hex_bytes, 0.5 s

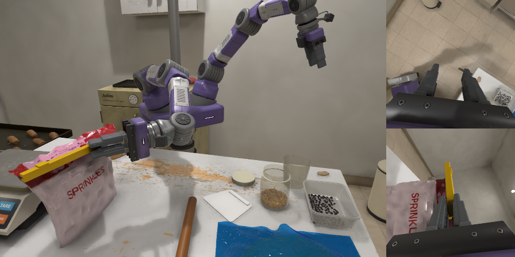R -233 247 531, -87 0 -50, -1 -100 0, 16. L 453 121 957, 38 92 4, 9 0 -100, 47. Camera 457, -1 36 93, 100 3 0

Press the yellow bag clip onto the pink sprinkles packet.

7C680C81C800800800FFD8008008008008008007FA
